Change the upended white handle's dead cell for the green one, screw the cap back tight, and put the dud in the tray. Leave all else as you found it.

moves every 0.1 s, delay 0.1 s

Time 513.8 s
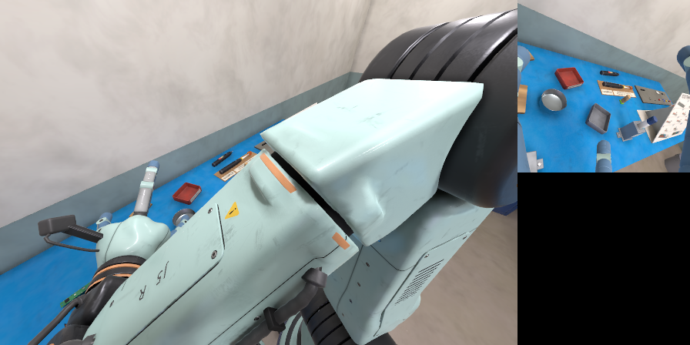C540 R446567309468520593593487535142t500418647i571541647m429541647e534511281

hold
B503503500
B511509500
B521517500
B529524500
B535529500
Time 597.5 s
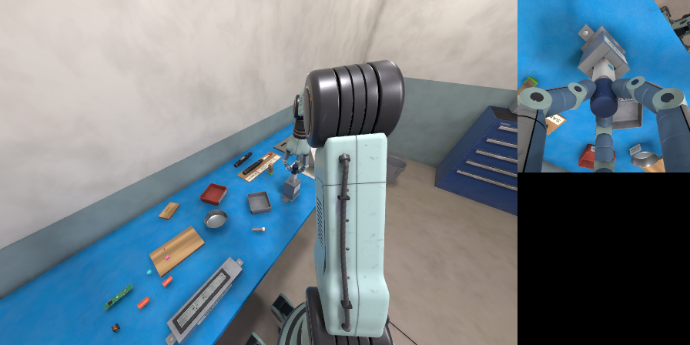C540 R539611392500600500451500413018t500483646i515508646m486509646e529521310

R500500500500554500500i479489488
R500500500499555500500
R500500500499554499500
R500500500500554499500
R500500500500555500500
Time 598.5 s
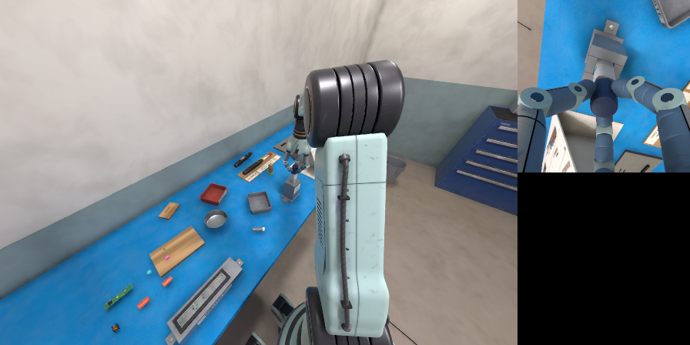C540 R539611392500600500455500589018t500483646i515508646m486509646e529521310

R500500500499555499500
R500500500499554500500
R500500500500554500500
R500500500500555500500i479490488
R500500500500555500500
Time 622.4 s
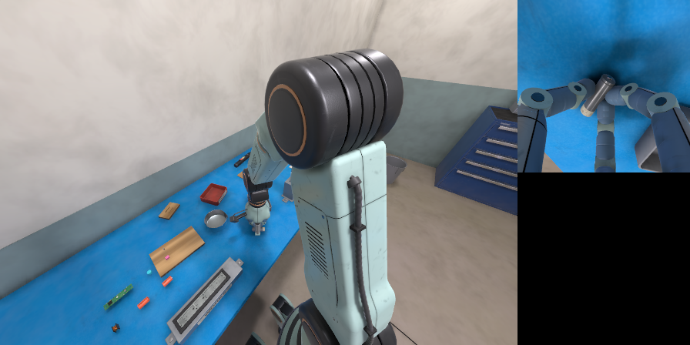C540 R500647346500600500497500600008t500482647i506507643m493507644e518517295

R500483500
R500482500
R500483500
R500490500
R500497500
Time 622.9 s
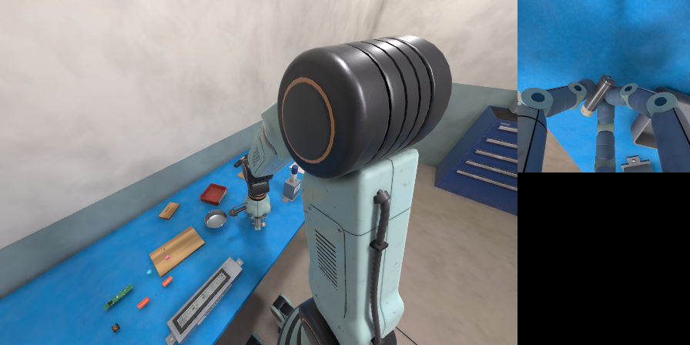C540 R500639346500600500497500600008t500482647i506507643m493507644e520514290

hold
hold
R490493509499494502500
R480485518498488505500
R471484525495487509500
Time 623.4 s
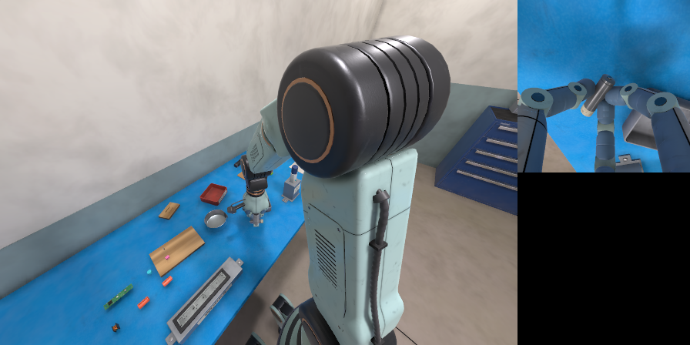C540 R495635350497600498488501599008t500482647i506507643m493507644e520515291

R463485529493487513500
R460490533493487514500
R459494537494486512500
R460495538498481508500
R462493536503475503500
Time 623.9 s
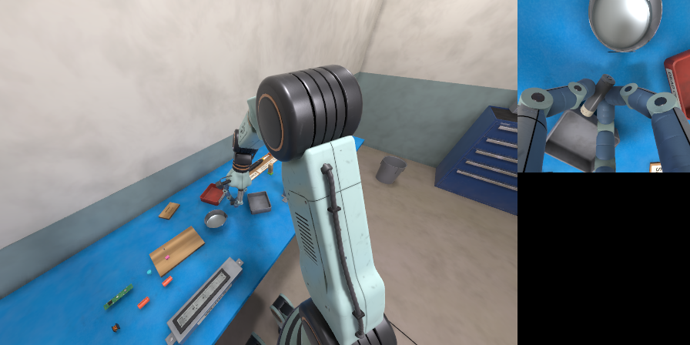C540 R476630366480597484463507593008t500482647i506507643m493507644e515522306

R463491534507472500500
R464490532509470498500
R465490529510470497500
R466490527510471496500
R469494523510474495500
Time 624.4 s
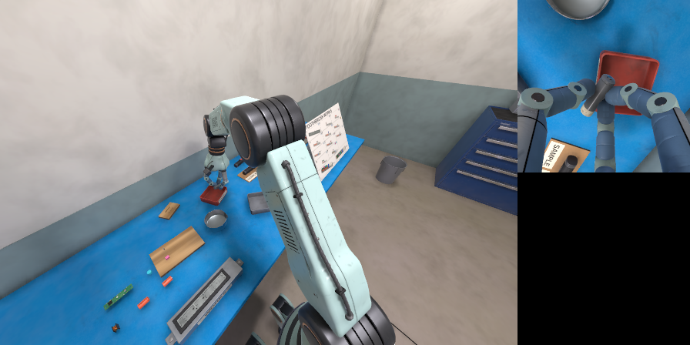C540 R456624384491599489420499560008t500482647i506507643m493507644e503534319

R472500519510478495500
R481510512507485496500
R491517506504493498500
R497513503
hold
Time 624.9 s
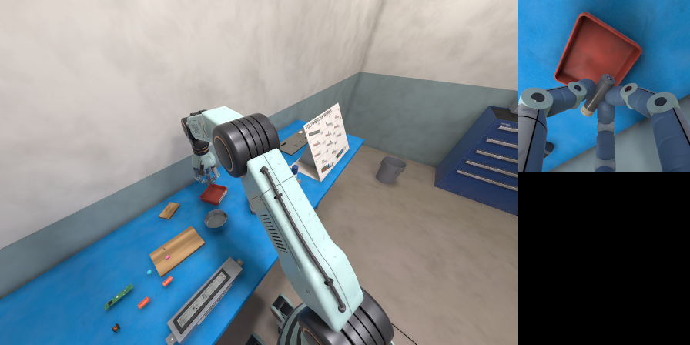C540 R446628392500600500406501534008t500482647i506507643m493507644e494543323

hold
hold
R501510499500499500500
R502520498
R502525498500499500500
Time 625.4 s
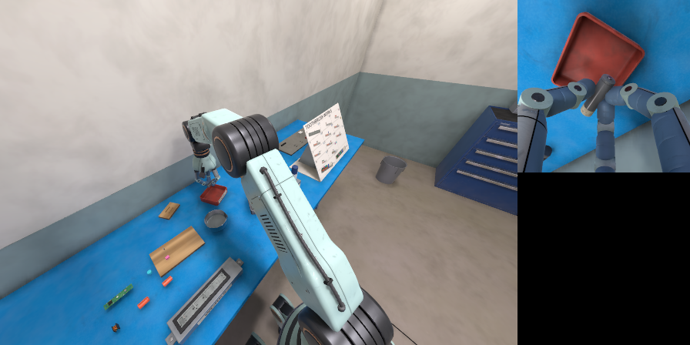C540 R446632392500600500406500533008t500482647i506507643m493507644e494544324

R502526498500498500500
R502522499500498500500
R502517499
R502513499500499500500
R501510499
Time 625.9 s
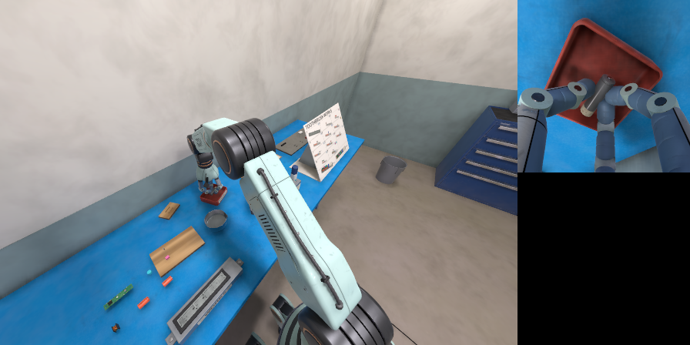C540 R448644391500600500405500531008t500482647i506507643m493507644e492547326

R500507500
R500504500
R500502500
hold
hold
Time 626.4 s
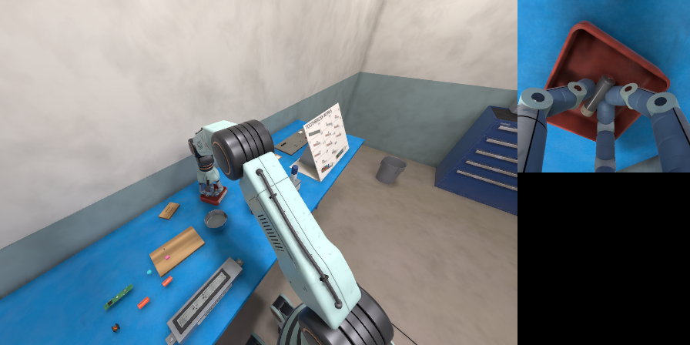C540 R448646391500600500405500530008t500482647i506507643m493507644e492548326

hold
Rt500511495i495494497m505494497
Rt500505497i502498500m498498500
Rt500498499i510502502m491503502
Rt500496500i512504503m488504503
Rt500496500i513504503m488504503
Ri507503501m494502501
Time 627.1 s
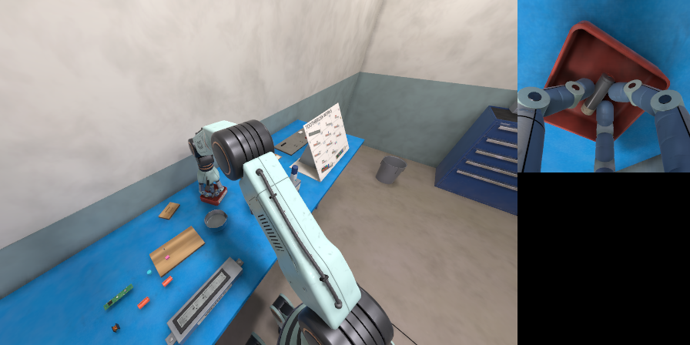C540 R448646391500600500405500530018t500480646i513508645m486509645e492548326

Rt500499500i502501500
hold
R500492500
R500477500
R500463500502499501500
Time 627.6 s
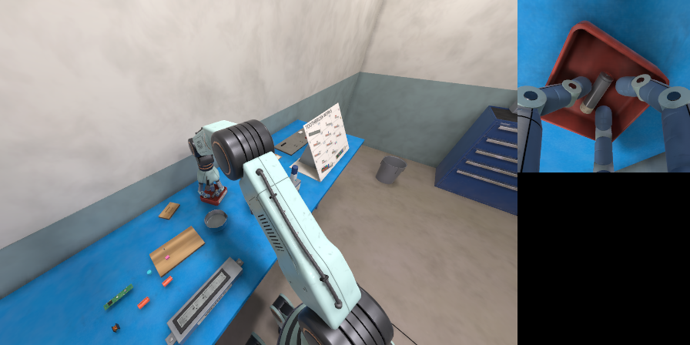C540 R448643391500600500405500530029t500477647i519511646m481511646e493546325

R501455500504497502500
R502459499508495504500
R503471497513493507500
R505479494516494510500
R508480491516498512500
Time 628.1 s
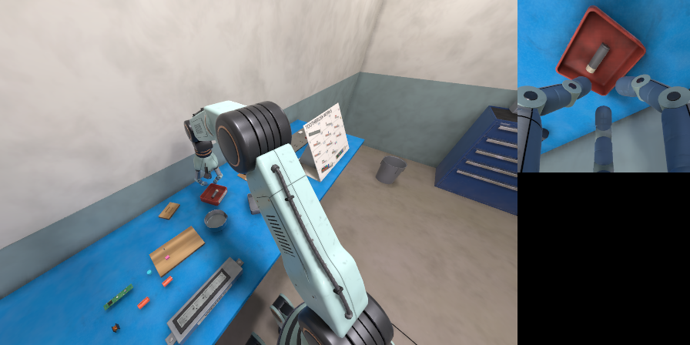C540 R448624391491598516403488521029t500477647i519511646m481511646e502530312

R511477489515503514500
R513474486513506515500
R513475483511507514500
R511480481511504511500
R507488485508502507500
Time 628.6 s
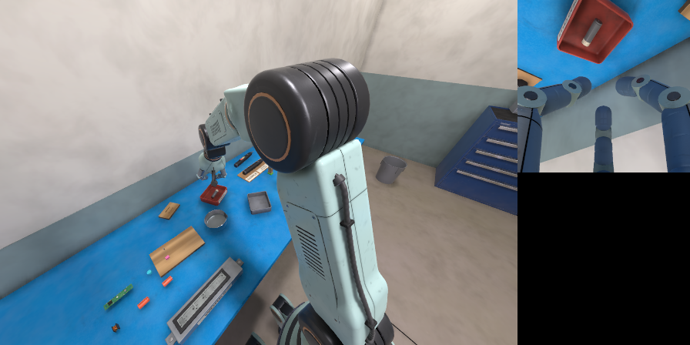C540 R453612385471587539410461521029t500477647i519511646m481511646e513518296

R503495493
R500499500501500500500
hold
hold
hold
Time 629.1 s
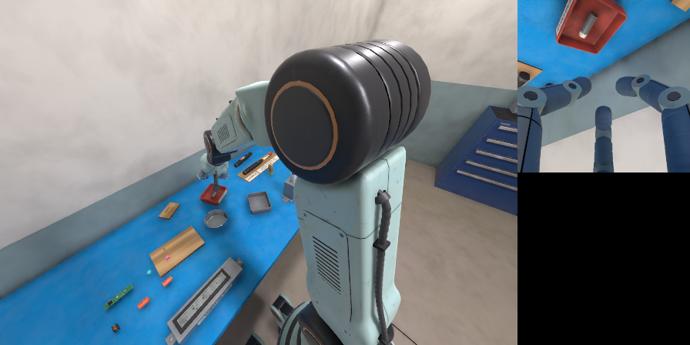C540 R455609381466582547413454519029t500477647i519511646m481511646e518515289

hold
hold
hold
hold
hold
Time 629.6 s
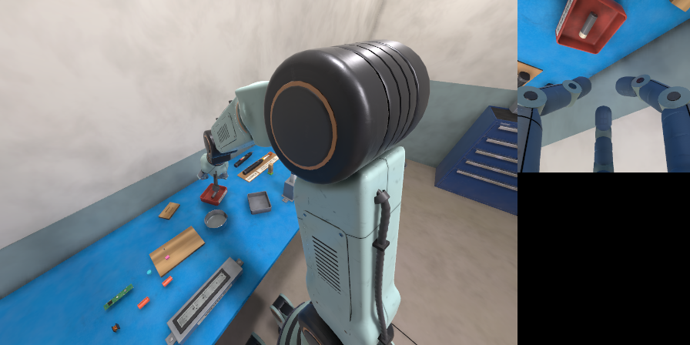C540 R455609381466582547413454519029t500477647i519511646m481511646e518515289

hold
hold
hold
hold
hold
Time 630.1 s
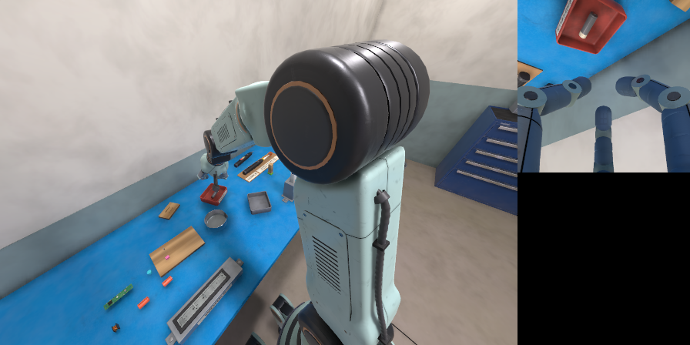C540 R455609381466582547413454519029t500477647i519511646m481511646e518515289

done
